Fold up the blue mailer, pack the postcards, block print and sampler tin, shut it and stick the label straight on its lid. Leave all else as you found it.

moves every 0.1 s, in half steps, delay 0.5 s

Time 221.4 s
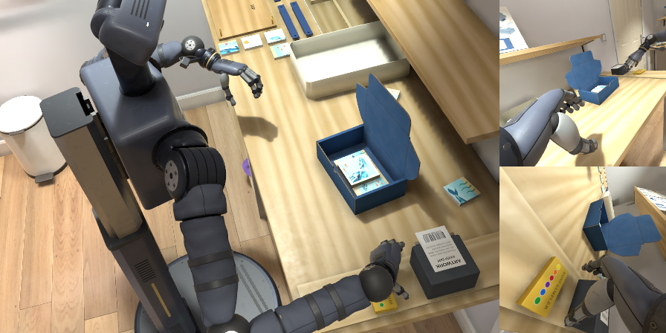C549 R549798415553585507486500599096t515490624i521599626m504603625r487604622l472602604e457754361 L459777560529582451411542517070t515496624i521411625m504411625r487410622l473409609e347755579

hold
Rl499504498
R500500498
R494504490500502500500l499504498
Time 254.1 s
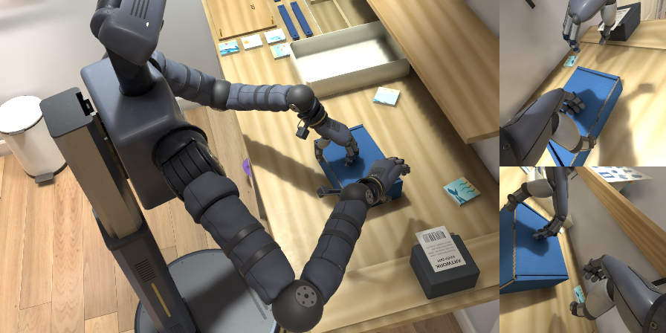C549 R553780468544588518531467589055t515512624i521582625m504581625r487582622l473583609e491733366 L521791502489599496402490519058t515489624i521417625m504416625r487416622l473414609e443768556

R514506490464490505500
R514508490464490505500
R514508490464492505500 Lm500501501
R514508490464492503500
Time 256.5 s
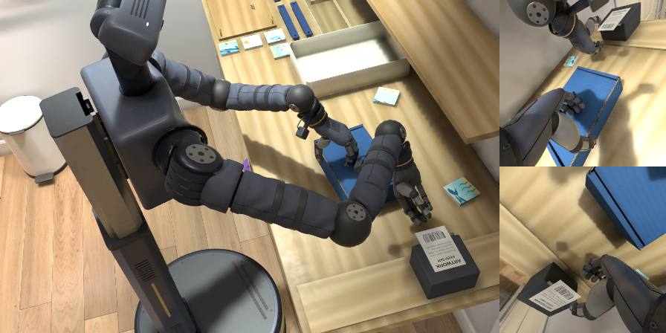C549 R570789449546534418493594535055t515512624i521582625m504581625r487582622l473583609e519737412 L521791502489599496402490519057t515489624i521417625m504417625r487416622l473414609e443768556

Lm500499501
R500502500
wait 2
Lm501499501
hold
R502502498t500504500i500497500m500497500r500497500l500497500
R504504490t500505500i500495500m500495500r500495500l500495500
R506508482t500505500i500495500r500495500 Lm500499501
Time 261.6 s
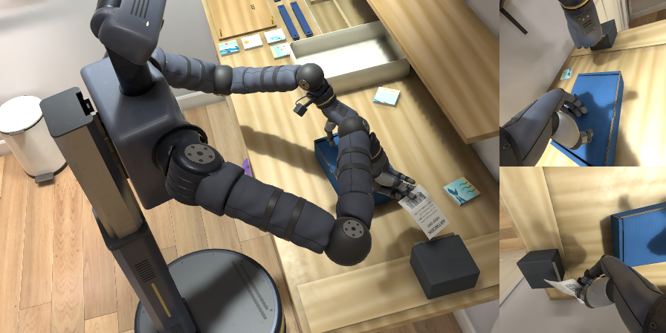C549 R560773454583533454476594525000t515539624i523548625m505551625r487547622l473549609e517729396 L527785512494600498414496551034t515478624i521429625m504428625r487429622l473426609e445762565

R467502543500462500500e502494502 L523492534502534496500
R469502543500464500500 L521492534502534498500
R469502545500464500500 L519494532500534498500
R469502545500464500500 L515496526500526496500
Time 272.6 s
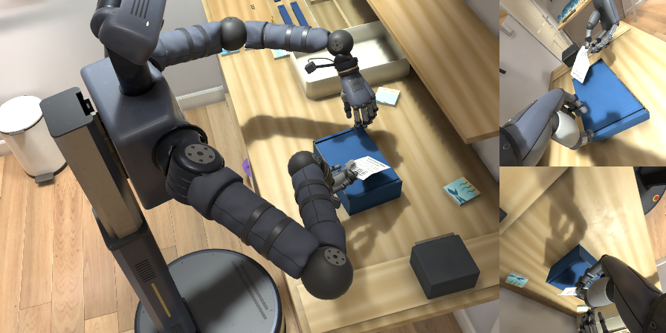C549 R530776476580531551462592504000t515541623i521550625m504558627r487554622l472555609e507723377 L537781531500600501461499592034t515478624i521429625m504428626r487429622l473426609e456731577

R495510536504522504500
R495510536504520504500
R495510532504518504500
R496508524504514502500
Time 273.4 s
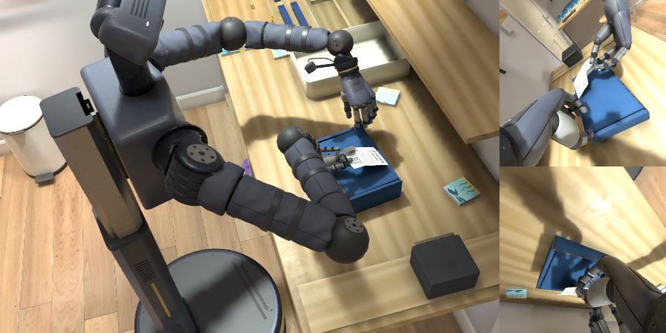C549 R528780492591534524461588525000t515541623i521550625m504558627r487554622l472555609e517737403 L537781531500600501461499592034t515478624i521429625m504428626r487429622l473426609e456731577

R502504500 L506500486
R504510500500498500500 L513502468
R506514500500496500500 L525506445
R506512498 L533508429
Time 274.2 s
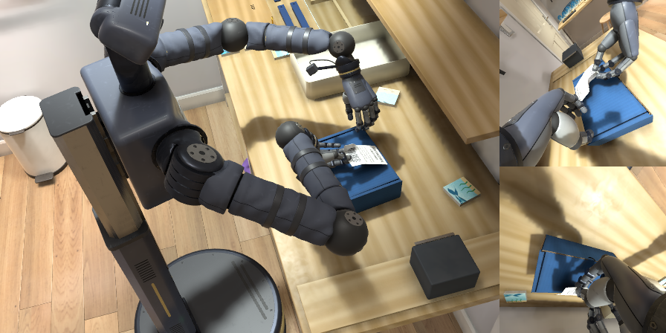C549 R528782495592534519462587530000t515541623i521550625m504558627r487554622l472555609e517740408 L539781527500600501461499592034t515478624i521429625m504429626r487429622l473426609e458731575

L511512474
L504516484
L498522492
L496526496
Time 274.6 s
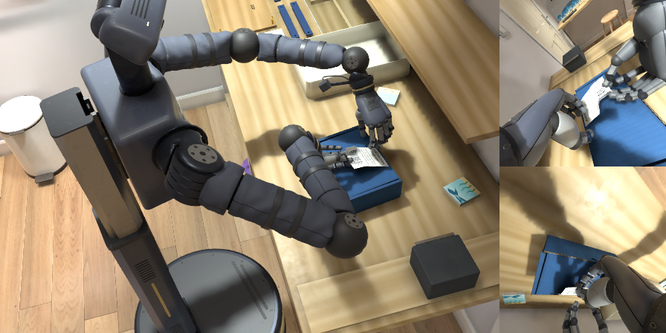C549 R529784495592534520461587529000t515541623i521550625m504558627r487554622l472555609e517740407 L546783511499600501461499592034t515478624i521429625m504429626r487429622l473426609e466730561

R502500502 L496524500
R504500502 L498518500498500498500
R504500502 L500514502
L500512502
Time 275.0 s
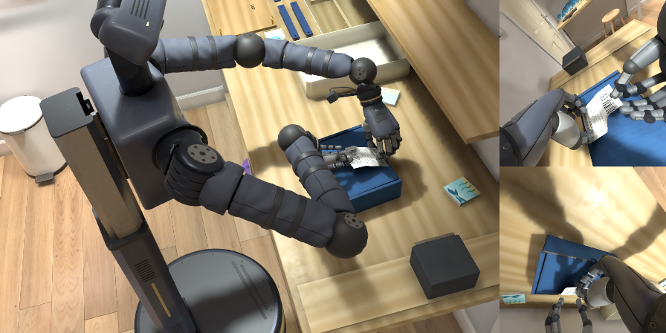C549 R529784495592534520461587529000t515541623i521550625m504558627r487554622l472555609e517740407 L549786504499600501460499592034t515478624i521429625m504429626r487429622l473426609e469729554

L500512500502500502500
L500512500506500504500
Lt500499500
L498512504500500500500m500499500
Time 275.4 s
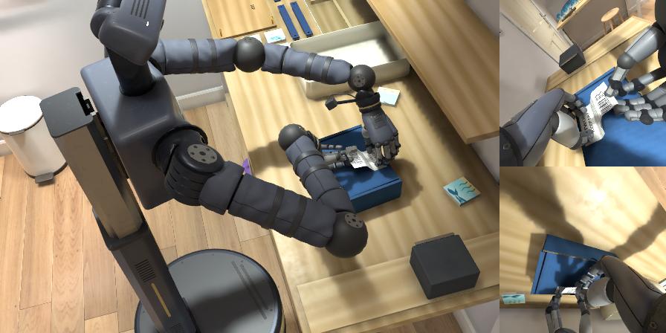C549 R529784495592534520461587529000t515541623i521550625m504558627r487554622l472555609e517740407 L549791503500600500461500592034t515478624i521429625m504429626r487429622l473426609e469732553

L498512504498500500500
hold
hold
Lm500499501
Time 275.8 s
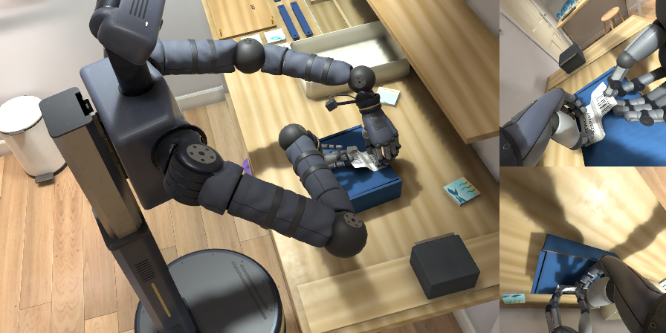C549 R529784495592534520461587529000t515541623i521550625m504558627r487554622l472555609e517740407 L549791503500600501461499592034t515479624i521429625m504429625r487429622l473426609e469732551

hold
L498504502
L498490502
L494478502m500498501
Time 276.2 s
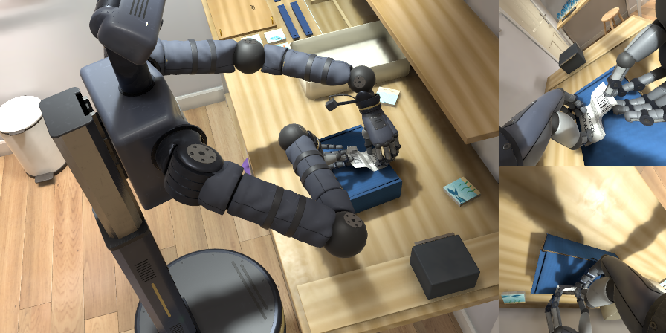C549 R529784495592534520461587529000t515541623i521550625m504558627r487554622l472555609e517740407 L549791503500600501461500592034t515477624i521429625m504429625r487429622l473426609e469732552

L490470504m500499500
L488476504m500501500
L494488502
hold
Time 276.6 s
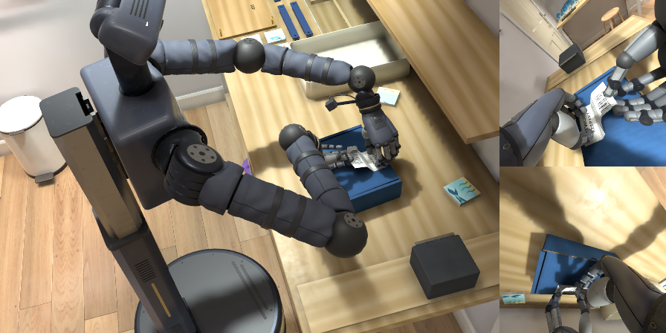C549 R529784495592534520461587529000t515541623i521550625m504558627r487554622l472555609e517740407 L548791503500600501461499592034t515477624i521428625m504429625r487429622l473426609e469732552

hold
hold
hold
hold
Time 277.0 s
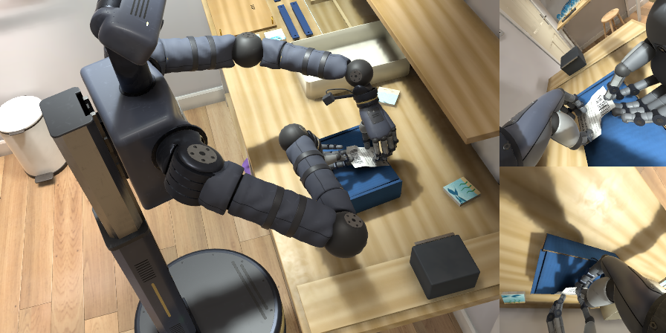C549 R529784495592534520461587529000t515541623i521550625m504558627r487554622l472555609e517740407 L547786504500600501461499592034t515478624i521428625m504428626r487429622l473426609e468730556

hold
R500496500 L504504496
R500490500 L508508494
R500488500 L508512496
R500490500 L506516500
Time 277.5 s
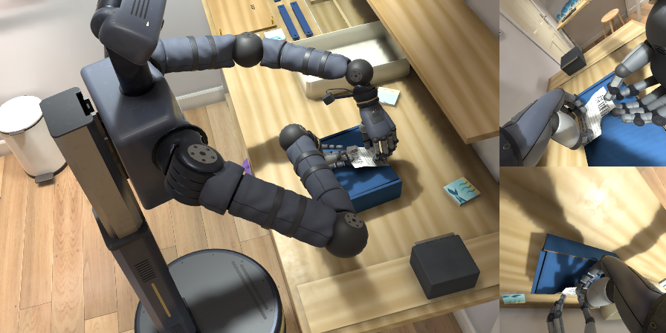C549 R530784495592534520461587529000t515541623i521550625m504558627r487554622l472555609e517740407 L547786504500600501461499592034t515478624i521428625m504429626r487429622l473426609e468730556

R500494500 L502516500
L500516500
L500516500
L500518500
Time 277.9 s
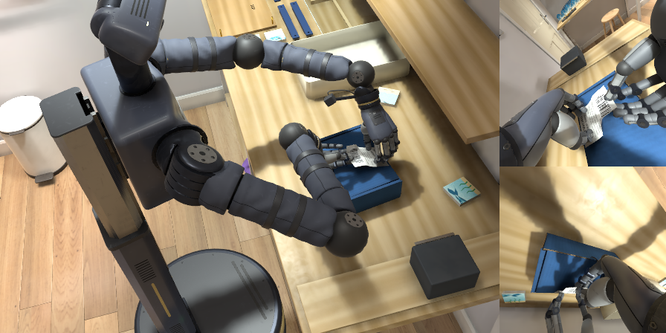C549 R530783495592534520461587529000t515541623i521550625m504558627r487554622l472555609e517740407 L548787503499600501461499592034t515478624i521428625m504429626r487429622l473426609e468730555

Lm500499500
Rm500498499
hold
hold
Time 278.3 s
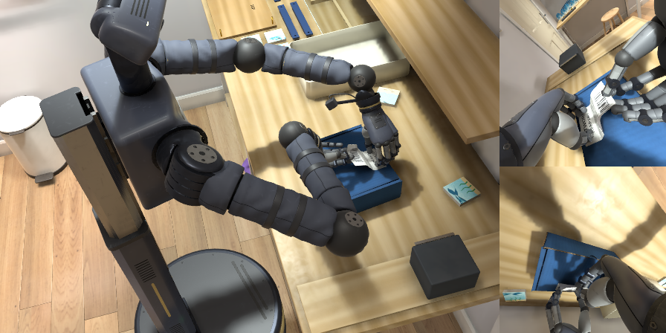C549 R530782495592534520461587529000t515541623i521550625m504558627r487554622l472555609e517739407 L548791503499600501461499592034t515478624i521428625m504429626r487429622l473426609e469732552

Rm500504500r501504500l500503500
Rl500504500
Rm501504500l500505500 Lm500498500
Rm501504500r501504500l500505501
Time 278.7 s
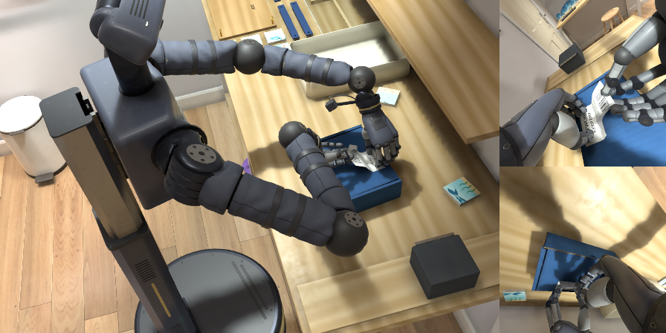C549 R530782495592534520461587529000t515540623i521550625m504559627r487554622l472555609e517739407 L549791503500600501461499592034t515478624i521428625m504430625r487429622l473426609e469732552

Rm500504500l500506501 Li500501500m499497501
Rm499505500r500503500l500505500
Rm499505501r500503499l501504500
Lm500498501
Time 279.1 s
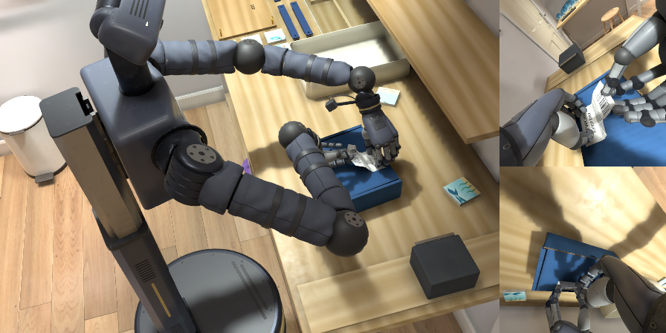C549 R529782495592534520461587529001t515541623i521550626m504562627r488557622l473559609e517739407 L549791503500600501461499592034t515478624i521428625m504430625r487429622l473426609e469732552

hold
hold
Rt501505498i500495498m500502500r500502500l500502500 Li499501500
Rt501500500i500499500m500499500r500499500l500499500 Lt499498500
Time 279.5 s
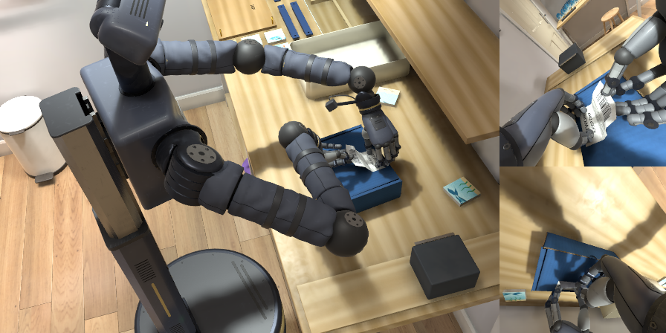C549 R529782495592534520461587529003t515541623i521550626m504568627r489561622l473565610e517739407 L549791503500600501461499592035t515478624i521429625m504428625r487429622l473426609e469732552

R498500498t500498500i500501500m500501500r500501500l500501500
Rt500497500i500503500m500502500r500502500l500502500
Rt500496500i500504500m500505500r500504500l500505500
Rt500491501i500516501m500506499r500508500l500507499 Lm501499501
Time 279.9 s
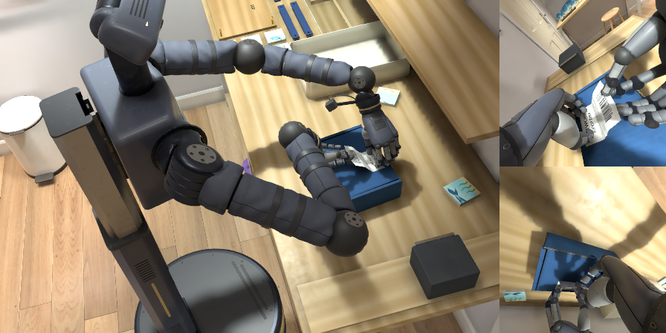C549 R529782495592534520461587529005t515541623i521551626m504570628r489563621l474567610e517739407 L549791503500600501461499592035t515478624i521429625m504428625r487429622l473426609e469732552

Rt500483501i500528498m500511498r500512501l500512499 Lt499499501m501499502
Rt500479501i501535495m500514498r499519501l500514499 Li501500501
Rt500484500i499531493m500508498r499513500l499508500 Li501500500
Rm500500499 L498512504
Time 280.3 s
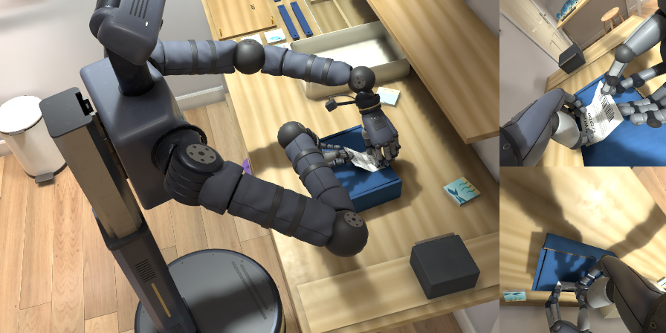C549 R529782495592534520461587529008t515538623i521551626m504572628r489565621l474569610e517739407 L548791503500600501461499592034t515478624i520429625m504428625r487429622l473426609e469732552

Rt500496500i499499502r499500500l499499500 Lt501500499
Ri500490505m500498500r500497500 Li500499500
Ri501489504 Lm499497501
L500512504502500502500
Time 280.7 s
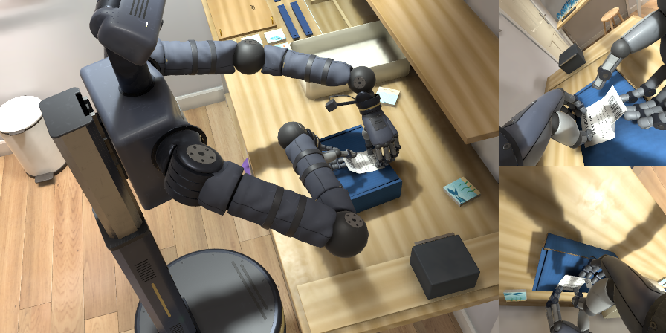C549 R529782495592534520461587529049t515519625i522581623m504586626r488582622l474584609e517739407 L549791502500600501461499592033t514477625i521429626m505430625r487429622l473426609e469732552

R500500500i500497501r500499500 Lt501501500
R500502500
R500502500 Lm499496501
R498502500 Lm499496502
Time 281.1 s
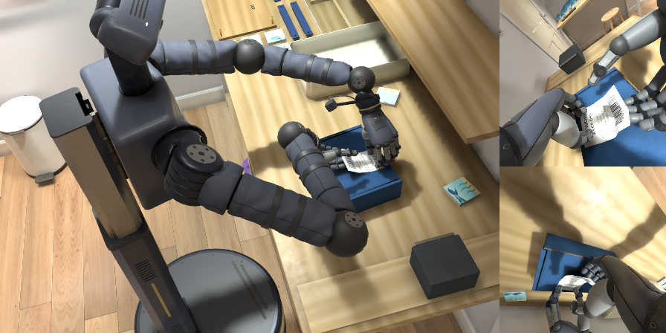C549 R529782495592534520461587529057t515513625i521585624m504584625r488583622l473583609e517739407 L549791502500600500461500592033t514477624i521429625m505430625r487429622l473426609e469733552

L500510504
hold
Lm500496502
hold
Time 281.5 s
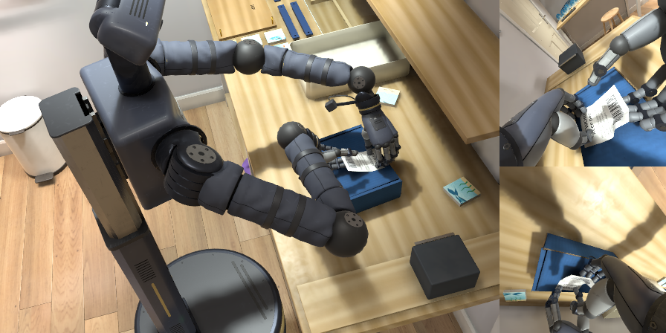C549 R529782495592534520461587529054t515513625i521581626m504584625r488582622l473583609e517739407 L548791502500600501461500592033t515478624i521429625m504430625r487429622l473426609e469733552

Lm500495502
hold
hold
Li499500500
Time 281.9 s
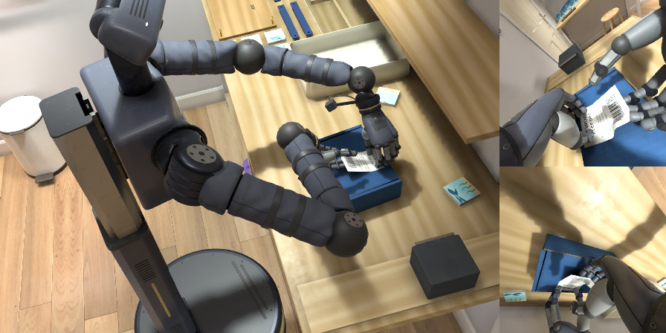C549 R528782495592534520461587529054t515513625i521581626m504584625r488582622l473583609e517739407 L548791502500600501461500592034t515478624i521429625m504429625r487429622l473426609e469733552

R502502502
hold
hold
Rm500501500
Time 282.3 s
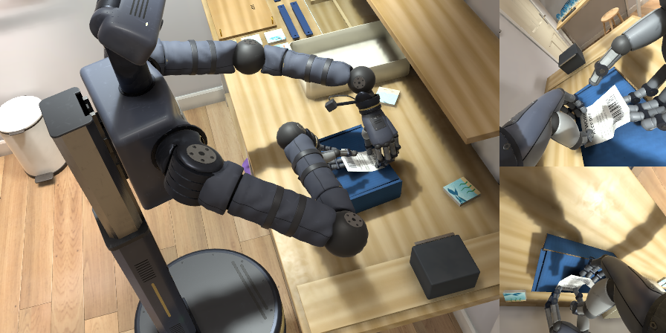C549 R528782495592534520461587529054t515513625i521581626m504584625r488582622l473583609e517739407 L548791502500600501461500592034t515478624i521429625m504429625r487429622l473426609e469733552

hold
R500500496
R500500492
R500502490 Li501500500m499495502
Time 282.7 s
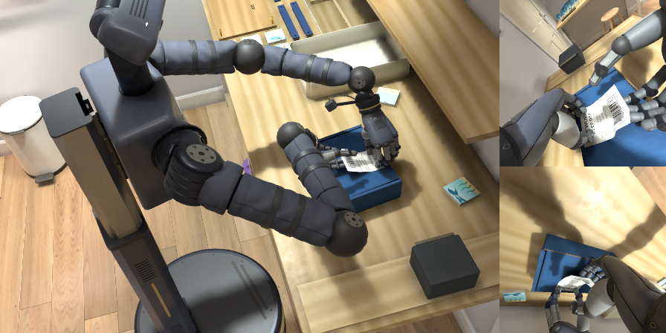C549 R528782495592534520461587529054t515513625i521581626m504583625r488582622l473583609e517739407 L548791502500600501461499592034t515478624i521429625m504429625r487429622l473426609e469733552

R502502490m500498500
Rm500496500
Rm500497500
hold
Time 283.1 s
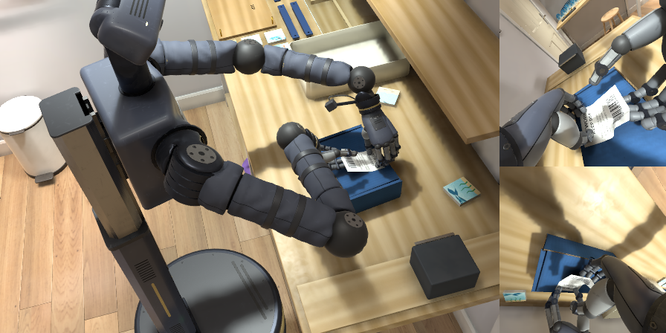C549 R528782495592534520461587529055t515513625i521581626m504584625r488582622l473583609e517739407 L548791503500600501461500592034t515478624i520429625m504429625r487429622l473426609e469733552

hold
Lm500494502
hold
L500500504
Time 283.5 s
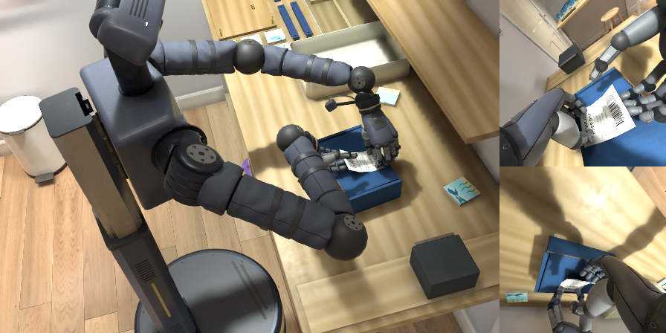C549 R528782493592534520461587529053t515513625i521581626m504582625r488581622l473583609e517739405 L548791502500600501461499592034t515478624i521429625m504429625r487429622l473426609e469733552

L500490504i499500500
L500480500500498500500m500496502e502484512
L498474500m500502500
L498482500500500500500m500505498
hold
R500500500 Lm500503499
